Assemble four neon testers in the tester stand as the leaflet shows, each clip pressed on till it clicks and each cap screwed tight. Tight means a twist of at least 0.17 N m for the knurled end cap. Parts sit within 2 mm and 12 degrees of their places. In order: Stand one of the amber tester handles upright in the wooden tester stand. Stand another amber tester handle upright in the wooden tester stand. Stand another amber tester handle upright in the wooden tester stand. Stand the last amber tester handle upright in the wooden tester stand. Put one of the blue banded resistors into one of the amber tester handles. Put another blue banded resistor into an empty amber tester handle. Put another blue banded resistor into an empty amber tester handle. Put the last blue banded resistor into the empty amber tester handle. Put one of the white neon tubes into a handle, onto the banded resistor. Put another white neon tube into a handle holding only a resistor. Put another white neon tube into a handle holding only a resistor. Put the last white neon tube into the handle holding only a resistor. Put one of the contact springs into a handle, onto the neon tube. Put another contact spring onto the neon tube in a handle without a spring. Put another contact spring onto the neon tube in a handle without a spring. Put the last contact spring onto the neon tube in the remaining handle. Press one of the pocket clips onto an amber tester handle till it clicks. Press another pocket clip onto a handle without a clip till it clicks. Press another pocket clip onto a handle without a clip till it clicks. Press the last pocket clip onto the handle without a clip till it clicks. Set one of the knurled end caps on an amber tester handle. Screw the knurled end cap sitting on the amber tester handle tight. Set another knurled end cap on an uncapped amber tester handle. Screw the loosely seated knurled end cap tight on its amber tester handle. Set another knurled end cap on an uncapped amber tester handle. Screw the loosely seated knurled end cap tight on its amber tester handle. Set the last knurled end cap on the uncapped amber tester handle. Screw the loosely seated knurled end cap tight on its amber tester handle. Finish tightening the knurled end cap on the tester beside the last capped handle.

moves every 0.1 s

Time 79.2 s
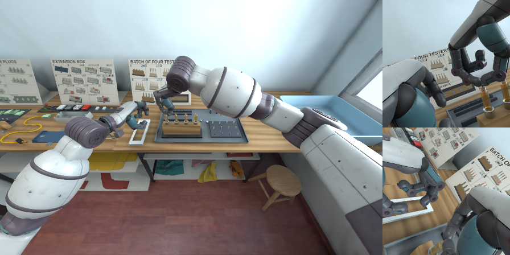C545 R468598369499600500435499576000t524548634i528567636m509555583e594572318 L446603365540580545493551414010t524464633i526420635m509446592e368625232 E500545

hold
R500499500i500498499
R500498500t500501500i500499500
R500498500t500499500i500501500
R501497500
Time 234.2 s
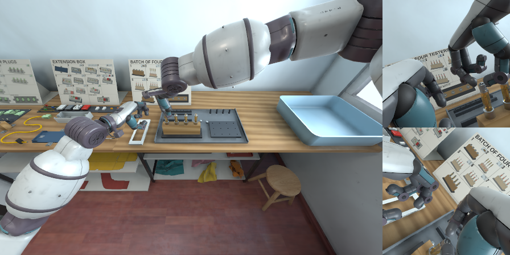C545 R469599369502600500452501588005t524540633i527576635m508554592e589505320 L446603365540580545493551414010t524464633i526420635m509446592e368625231 E500545

R499500502499468502500
R499499502499470502500
R500500502499471502500
R499499502499471502500e511535504
R499500501499472501500e511553506 Le500500501
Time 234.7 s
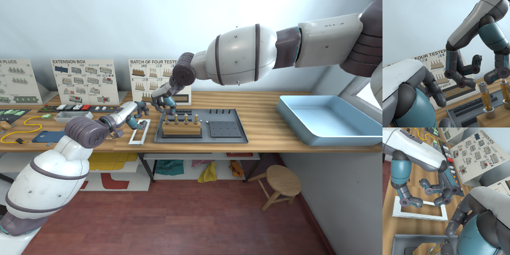C545 R468598370500600500410500544005t524540633i527576635m508554592e595514320 L446603365540580545493551414010t524464633i526420635m509446592e368625232 E500545

R500501501499472501500e506560507
R500501501499470501500
R500500501499466500500
R498500500499463500500
R497500499499459500500
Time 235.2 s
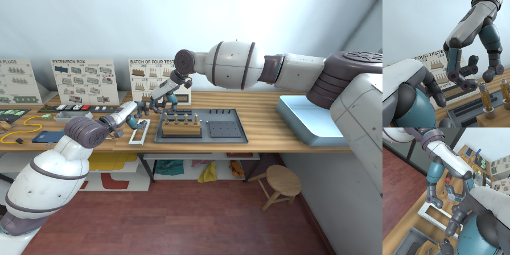C545 R468598370500600500400500496005t524540633i527576635m508554592e593537324 L446603365540580545493551414010t524464633i526420635m509446592e368625232 E500545

R498501499499453499500e457521512
R499501499499448499500
R498500499499444499500e434505514
R498501498499442498500
R498499498499441498500e429493507
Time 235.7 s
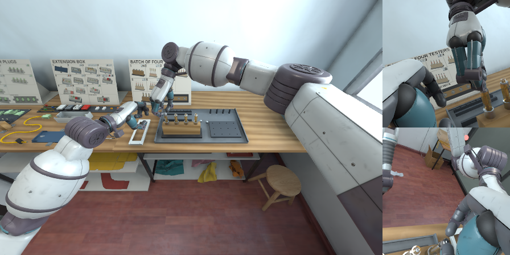C545 R467598369498600500448499415005t524540633i527576635m508554592e567544329 L446603365540580545493551414010t524464633i526420635m509446592e368625231 E500545

R499500497500443497500e434489504
R500499498500448497500e445475500
R500499498500456497500e457469498
R501499499500467497500e470472497
R501500499500477498500
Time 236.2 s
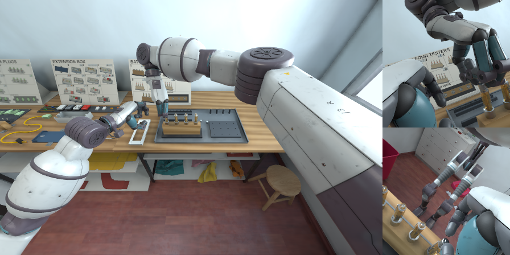C545 R467598368499600499528499404005t524540633i527576635m508554592e544534330 L446603365540580545493551414010t524464633i526420635m509446592e368625232 E500545

R501499500501486498500
R501500500501492499500
hold
R500500500
R500500500500500499500
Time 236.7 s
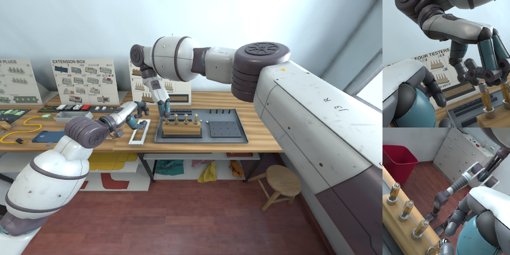C545 R467598368500600499541499409005t524540633i527576635m508554592e541533330 L446603365540580545493551414010t524464633i526420635m509446592e368625231 E500545

hold
Ri500499500
Rt500504500i500496500
Rt500505500i500495500
Ri500495500
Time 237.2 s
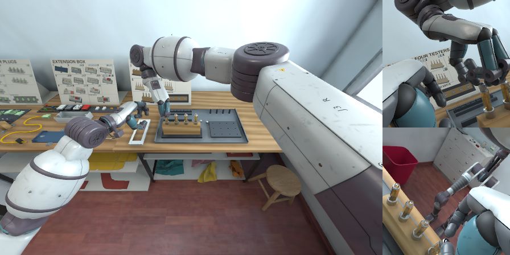C545 R467598368501600499541499409000t524543633i527573636m508554592e541533329 L446603365540580545493551414010t524464633i526420635m509446592e368625231 E500545

Rt500503500i501495500
Rt500499499i500499499
Rt501502498i501497498m500500499
Rt501505497i501495497m500499496
Rt501507497i501494497
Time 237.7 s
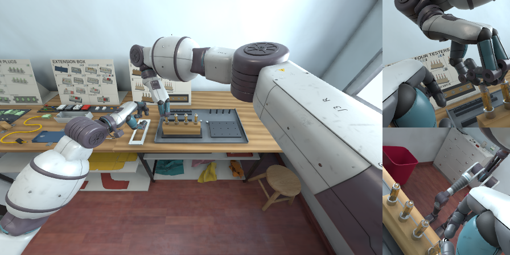C545 R467598368501600499541499409000t524543633i527571635m508554591e541533329 L446603365540580545493551414010t524464633i526420635m509446592e368625231 E500545

R500499500500506500500i501493497m500500496e501492500
R500499501500514500500m500500496e504488500
R500500501500526500500m500500496e515492500
R500500501500537501500t501508497m500500496
R500500502500547501500
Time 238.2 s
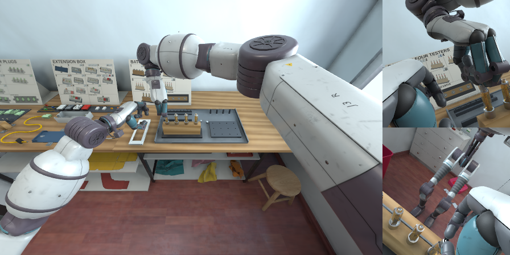C545 R467598368502600500509500400000t524543633i527571636m509554584e546530330 L446603365540580545493551414010t524464633i526420635m509446592e369625232 E500545

R501500503500555501500m500500496
R501500502500559502500e567503497
R501500502500561502500m500501497e571496493
R501500501500560502500e569489489
R501500501500559503500e563480486
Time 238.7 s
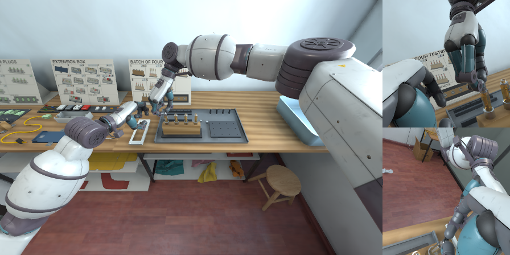C545 R467598370503600499421502438000t524543634i527571636m509555580e575529328 L446603365540580545493551414010t524464633i526420635m509446592e368625231 E500545

R502500501500554503500
R502500500500547503500e538463484 Le500500500
R501500499501543503500
R500500499501538502500e507444485
R499500498501532501500
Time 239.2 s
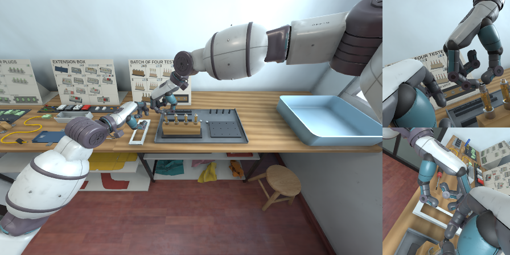C545 R468599370501600498401501515000t523544634i527571636m509555579e589509321 L446603366540580545493551414010t524464633i526420635m509446592e368625231 E500545

R499500499501528501500
R499501499501527501500e460428481
R499501499501524501500
R499501498501519500500
R499501499500514499500e450455481
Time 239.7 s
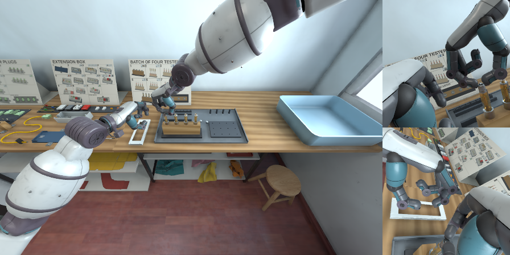C545 R468599370499600499417500556000t523544634i527571636m509555579e571476312 L446603366540580545493551414010t524464633i526420635m509446592e368625232 E500545

R499501499500511499500e453464482
R500501499500511499500e459472484
R500501499500511499500e467479487
R499501499500511499500e483490493
R499501499501511500500e495498498
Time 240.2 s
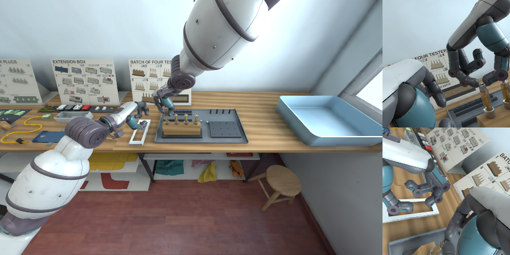C545 R469599370500600499428501570000t523543634i527571636m509555579e556465305 L446603366540580545493551414010t524464633i526420635m509446592e368626232 E500545

R499501499501511500500
R499501499500511500500
R499501500500511500500
R499501499500518500500
R500501499500533499500e492505504
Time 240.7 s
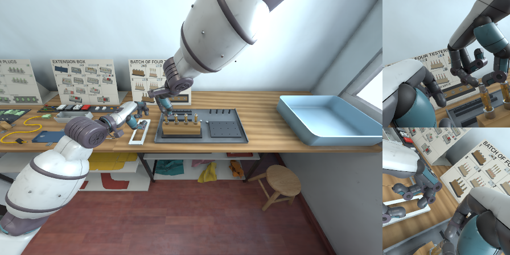C545 R469599370499600499447500585000t523543634i527571636m509555579e559467307 L446603365540580545493551414010t524464633i526420635m509446592e368625232 E500545

R500501498500545499500e471499500
R498501498501551499500t503508496i501494497m500501499e464503502
R498501498501552499500e477522515
R499501499501553499500e490542527
R500501499500554499500e494558534
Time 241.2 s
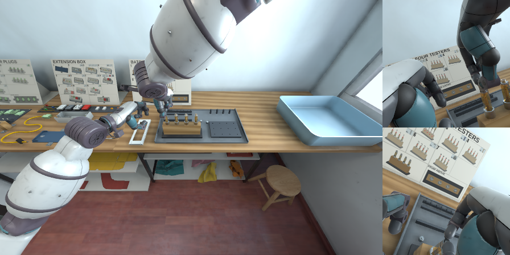C545 R469599370499600500529500596000t523544634i527571636m509556578e550475313 L446603366540580545493551414010t524464633i526420635m509446592e368625232 E500545

R500501499499555498500e483554528
R499501498499555498500e474548521
R497500497499553498500e475551519
R498501498499550498500e482557519
R500501499499543498500e489558517
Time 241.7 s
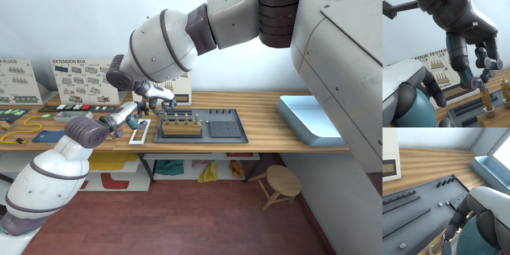C545 R469598368500600500594500534000t524544634i527571636m509556578e543501324 L446603365540580545493551414010t524464633i526420635m509446592e369625232 E500545

R501501500499533499500e495550513
R501502499499522499500
R500501500500513499500
R499501499500507499500
hold
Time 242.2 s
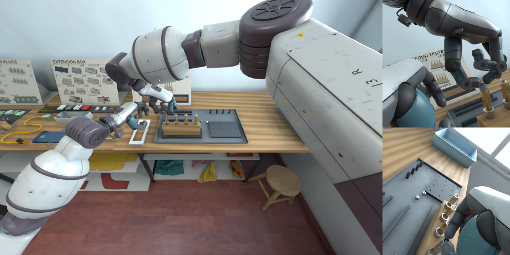C545 R469599368501600500600499498000t524544633i527571636m509556578e541516328 L446604366540580545493551414010t524464633i526420635m509446592e368626232 E500545

hold
hold
R500500500500504500500t501504498i501496498e501510502
R500501500500506500500t500501500i500499500e501514503
R501501500500503500500t500499500i500501500
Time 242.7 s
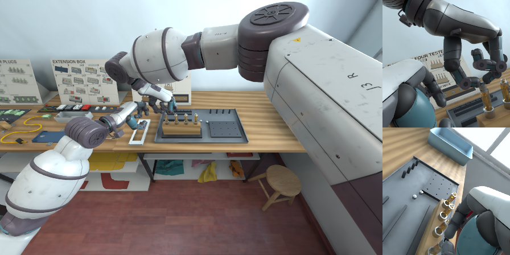C545 R469598368501600500600499493000t524544633i527571636m509556578e541518328 L446603365540580545493551414010t524464633i526420635m509446592e368625232 E500545

R500500500500495500500
R500500500500485500500t500498500i500502500e503483497
R501500500500475500500t500497500i499504500m500499504e504468494
R501499501500463500500t500497500i499504500m500500507e513464493
R502500500500453500500i500503499m500500507
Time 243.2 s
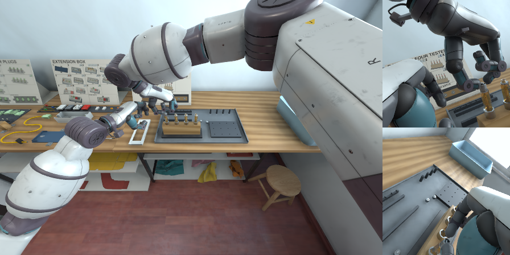C545 R469599368501600500598499517004t524541634i526575636m509555581e543509326 L446603365540580545493551414010t524464633i526420635m509446592e368625231 E500545

R502499501500446500500m500500507
R502499502500443501500m500499506
R501499502500441502500m500499506
R501499502500441502500t500501500e562494493
R500499501500441502500e561497491
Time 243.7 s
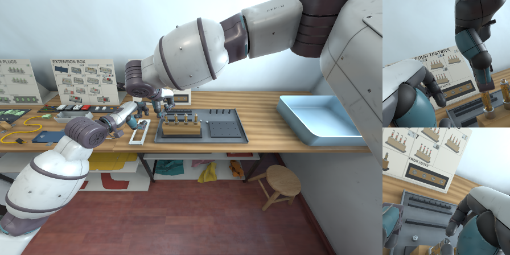C545 R469599369502600499542500591006t524540634i527577635m509554592e566503324 L446603365540580545493551414010t524464633i526420635m509446592e368625231 E500545

R499499501500442502500
R500499501500447502500e554507490
R500500502500452503500
R499499502499457503500e534507492
R499499502499463502500
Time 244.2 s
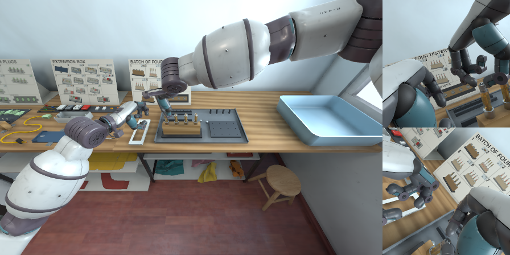C545 R469599369502600500452501588005t524540634i527577635m509554593e588505320 L446603365540580545493551414010t524464633i526420635m509446592e368625231 E500545

R499499502499469502500
R499500501499471502500
R499499502499471502500
R499499502500472502500e513532503
R499500502499473501500e512550506 Le500500500
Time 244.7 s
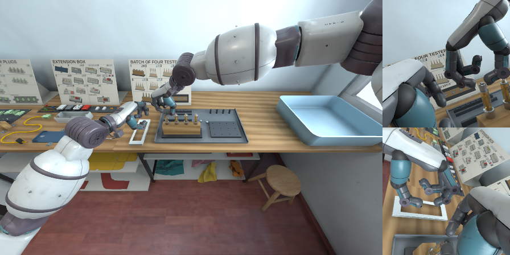C545 R468599370501600500413501549005t524540634i527577635m509554593e595513320 L446603365540580545493551414010t524464633i526420635m509446592e368625231 E500545

R500501501499473501500e508562507
R500501501499471501500
R500501501499467500500
R499499500499463500500
R498500499499460500500e469529511
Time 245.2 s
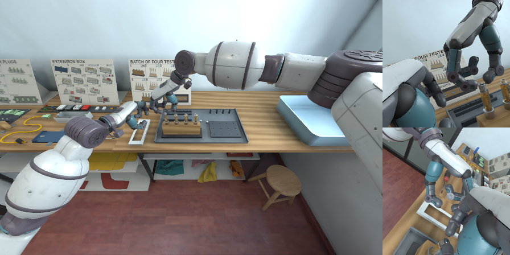C545 R468598370500600500400500491005t524540634i527577635m509554593e593537324 L446603365540580545493551414010t524464633i526420635m509446592e368625232 E500545

R498500500499455499500
R498500499499449499500e446514514
R498502498499445499500
R498500499499443498500e430500512
R498500498499441498500
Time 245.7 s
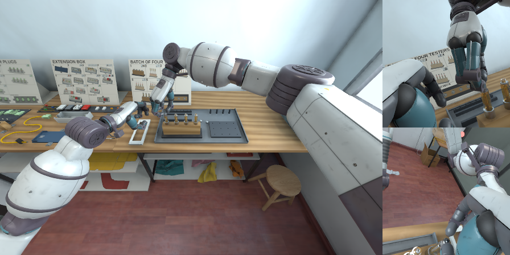C545 R467599369498600500444499417005t524540634i527577635m509554593e569544329 L446603365540580545493551414010t524464633i526420635m509446592e368625231 E500545

R499499498500442497500e431490505
R499500497500447497500e442478501
R500498498500454497500e453467499
R501499498500464497500e466471498
R501499499500474498500
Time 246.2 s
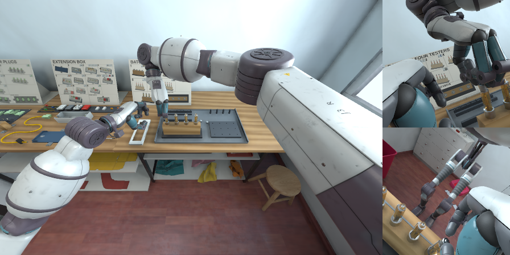C545 R467599369499600499526499404005t524540634i527577635m509554593e544535330 L446603366540580545493551414010t524464633i526420635m509446592e368625232 E500545

R501500500501484498500
R501500501501492498500
R500500500500497499500
hold
hold
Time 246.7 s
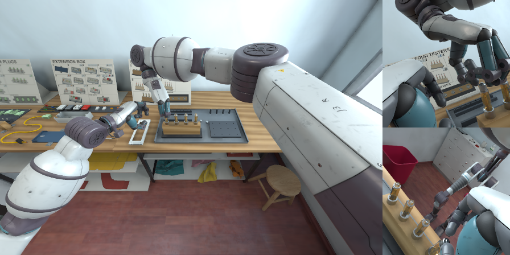C545 R467598368500600499541499409005t524540634i527577635m509554593e541533329 L446603365540580545493551414010t524464633i526420635m509446592e368625232 E500545

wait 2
Rt500503500i500497500
R501500500t500505500i500495500
Ri500495500
Rt500504500i501495500
Rt500499500i500499500
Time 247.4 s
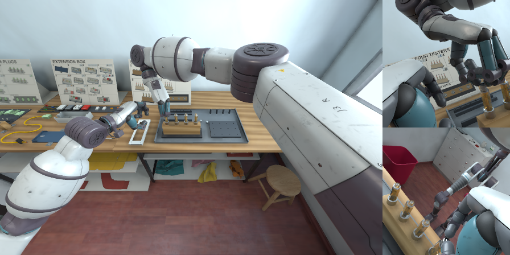C545 R467598368501600499541499409000t524544634i527572636m509554593e541533330 L446603365540580545493551414010t524464633i526420635m509446592e368625231 E500545

Rt500502498i500497498m500500499
Rt501504497i501495497m500499496
Rt501507496i501494496
R500500500500504500500i501494497m500500496e501496500
R499500500500512500500i501493497m500500496
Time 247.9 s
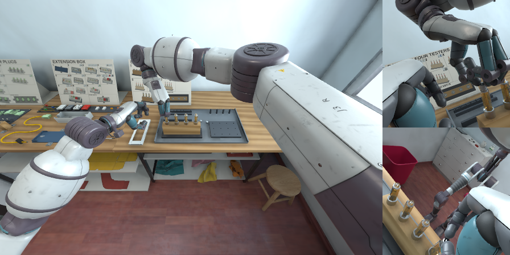C545 R467599368501600499539499408000t524544633i527572635m509554589e541533329 L446603365540580545493551414010t524464633i526420635m509446592e368625231 E500545

R499499501500523500500m500500496
R500500501500535500500m500500496e525506502
R501500502500545500500m500500496
R501500502500554501500e553504501
R501500502500558501500m500500497
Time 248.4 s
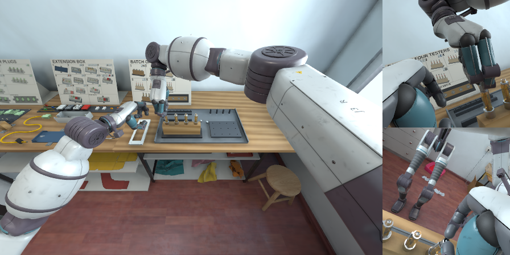C545 R467598369502600499477500403000t524544633i527571635m509554582e555534330 L446603365540580545493551414010t524464633i526420635m509446592e368625231 E500545

R501500502500560502500e570497494
R501500502500559502500t501508496m500501498
R502499502501558503500e566484487
R502499501501554503500m500502498e556475485
R501499500501547503500
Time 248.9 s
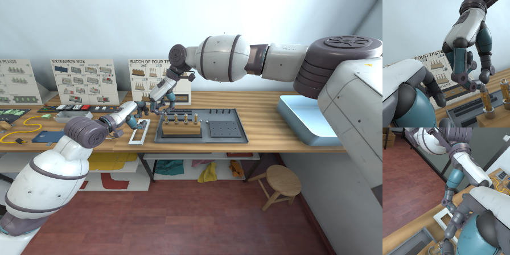C545 R467598370502600499409502459000t524544634i527571635m509555579e585527326 L446603365540580545493551414010t524464633i526420635m509446592e368625231 E500545

R501499499500542503500e528461486 Le500499501
R501500499501538502500
R501499499501533501500
R500500499501528501500e491448489
R500500499501525501500
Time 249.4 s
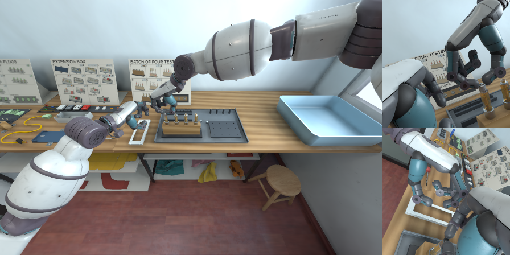C545 R468599370500600498405501530000t524544633i527571636m509556578e590505320 L446603365540580545493551414010t524464633i526420635m509446592e368625231 E500545

R500500499501524501500e468435485
R499500499501523500500
R499500499500521499500e450438481
R500500499500520499500e459456484
R500500499500519500500e475476490
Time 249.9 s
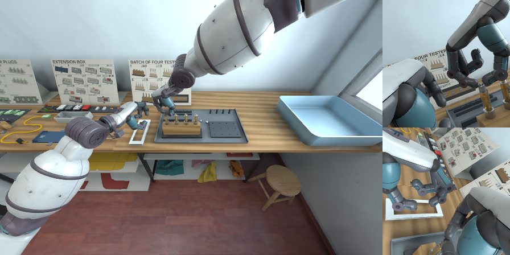C545 R469599370500600498423501564000t523543634i527571636m509556578e572477312 L446603366540580545493551414010t524464633i526420635m509446592e368625232 E500545

R500500499501519500500e492494497
R500500499501519499500e505509504
R500500499501522499500e512519509
R500500500501531499500e513528514
R501500500501541500500
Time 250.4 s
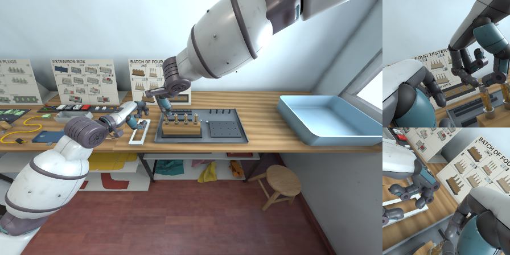C545 R469599370500600499454501589000t523543634i527571636m509556578e574482314 L446603365540580545493551414010t524464633i526420635m509446592e368625232 E500545

R501500499500549499500
R499500498500555499500e449497505
R498500497501558498500
R498500497501558498500e448516510
R499500498500557498500e463539518
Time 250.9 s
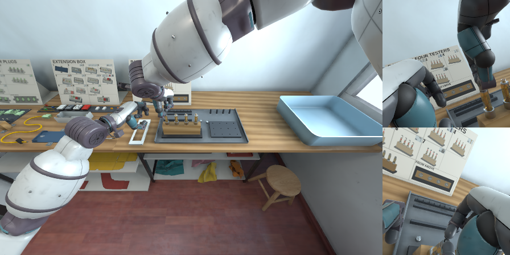C545 R470599369499600500545500590000t524544634i527571636m509556578e555486319 L446603366540580545493551414010t524464633i526420635m509446592e369625232 E500545

R500501499499556498500
R500501499499554498500
R498501498499550498500e471543513
R498500498499543498500e484553515
R501502499499533498500e492548512
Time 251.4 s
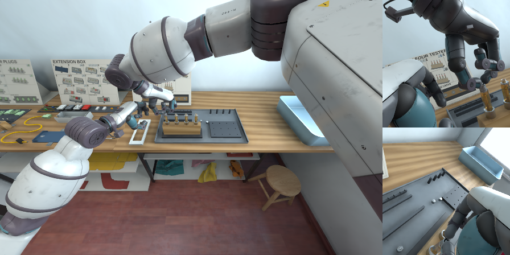C545 R469599368499600501596500528000t524544634i527571636m509556578e543508326 L446603366540580545493551414010t524464633i526420635m509446592e369625232 E500545

R501502500499523498500e493531506
R500501500500514499500e496521504
R499500500500508499500
hold
hold
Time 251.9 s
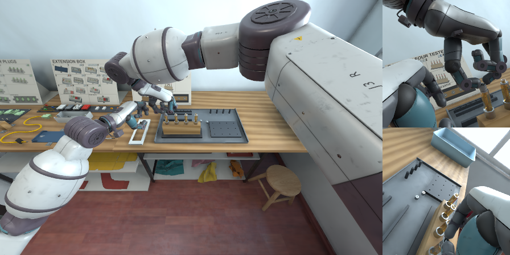C545 R469598368501600500600499497000t524544633i527571636m509556578e541517328 L446603365540580545493551414010t524464633i526420635m509446592e368625232 E500545

R501500500500504500500t501507497i501494497
R501500500500506500500t501503499i501498499
R500500500500502500500t500499500i500501500
R500500500500495500500
R500500500500485500500t500498500e503483497
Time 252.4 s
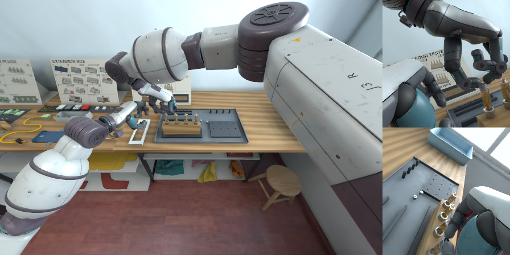C545 R469598368501600500600499495000t524543633i527572636m509556578e541517328 L446603365540580545493551414010t524464633i526420635m509446592e368625231 E500545

R501500500500475500500t500497500i499504500m500499505e507473495
R501499500500463500500t500497500i499504500m500499507
R502501500500453500500m500500507e528479497
R502499502500446501500m500500507
R502499502500443501500m500500506
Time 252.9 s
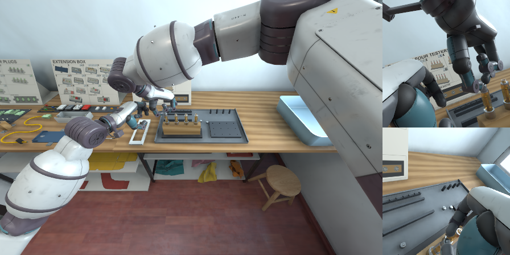C545 R469599369502600500586499550005t524540633i526576636m509555586e551506326 L446603366540580545493551414010t524464633i526420635m509446592e368625231 E500545

R501500501500442501500i500500499m500499506
R500499501500441501500
R500499502500441502500e562499491
R500499502500442502500t500501500
R500499501500446502500e555505489
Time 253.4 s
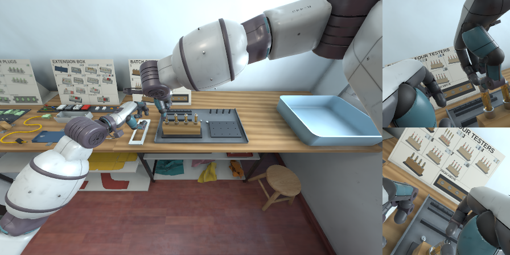C545 R469599369502600500492501600005t524540633i526576635m509554593e578504323 L446603365540580545493551414010t524464633i526420635m509446592e368625231 E500545

R500499501500451502500
R499499501499457503500e533507492
R500500501499464502500
R500499502499469502500
R499500502499471502500
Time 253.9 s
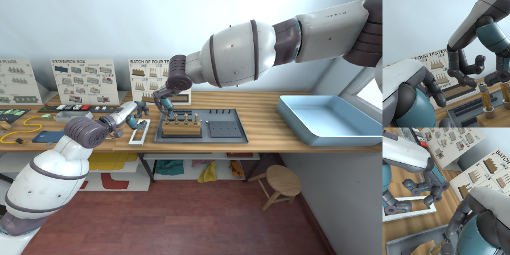C545 R469599369502600500428501570004t524541633i526576635m509554593e592507320 L446603365540580545493551414010t524464633i526420635m509446592e368625231 E500545

R499500502499471502500
R499500502499471502500e511535504
R499500501499471501500e512552506 Le500500499
R500500501499471501500e508561506
R500501501499469500500
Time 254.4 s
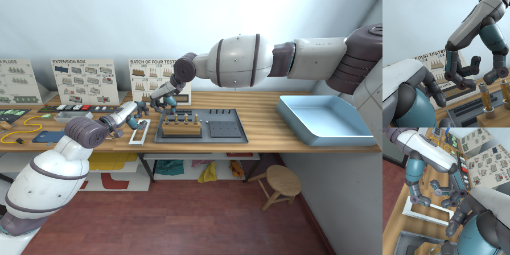C545 R468599369500600500403500525004t524541633i526576635m509554593e597526321 L446603365540580545493551414010t524464633i526420635m509446592e368625231 E500545

R500500501499466500500
R499500500499463500500
R498500500499459500500
R498501500498453499500e456520512
R498500499498448499500
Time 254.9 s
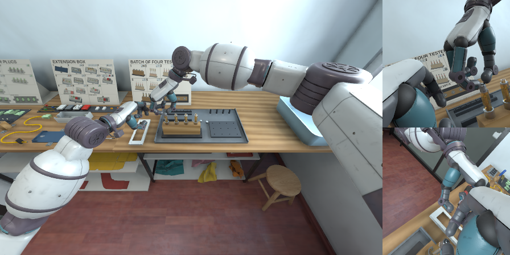C545 R467599370499600500409499458004t524541633i526576635m509554593e585543326 L446603365540580545493551414010t524464633i526420635m509446592e368625232 E500545

R498500499499444499500e437505512
R498500498499442499500
R499500498500442498500e430493508
R499500498500443497500e435488503
R500499498500448497500e444474501
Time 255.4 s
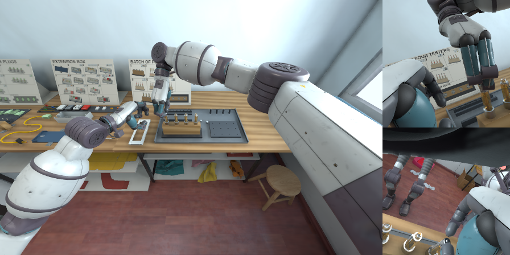C545 R467599369498600500475499403004t524541633i526576635m509554593e555543330 L446603365540580545493551414010t524464633i526420635m509446592e368625231 E500545

R500499498500456497500e456468499
R501499499500467497500e470471497
R501499499500476498500
R501499500500485498500
R501500500501492499500
